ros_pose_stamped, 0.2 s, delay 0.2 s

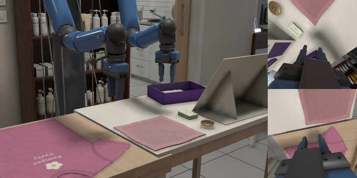R 576 -179 926, -1 0 -100, 100 -2 -1, 39. L 505 146 929, 5 0 -100, -87 -49 -4, 38. Base. Camera 1555 -871 1272, -76 60 -26, 62 79 2
right_pose: {position: {x: 0.5762, y: -0.1786, z: 0.9265}, orientation: {x: -0.715, y: -0.699, z: 0.003, w: 0.001}}
right_gripper: {position: 0.0392}
left_pose: {position: {x: 0.5053, y: 0.1464, z: 0.9294}, orientation: {x: -0.862, y: 0.506, z: -0.020, w: 0.012}}
left_gripper: {position: 0.0383}
base: {forward: 0.0000, left: 0.0000, turn_left: 0.000}

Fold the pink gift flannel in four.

right_pose: {position: {x: 0.5993, y: -0.1690, z: 0.9399}, orientation: {x: -0.715, y: -0.699, z: 0.002, w: 0.001}}
left_pose: {position: {x: 0.5535, y: 0.1025, z: 0.9452}, orientation: {x: -0.805, y: 0.592, z: -0.015, w: 0.013}}
base: {forward: 0.0000, left: -0.0001, turn_left: 0.000}
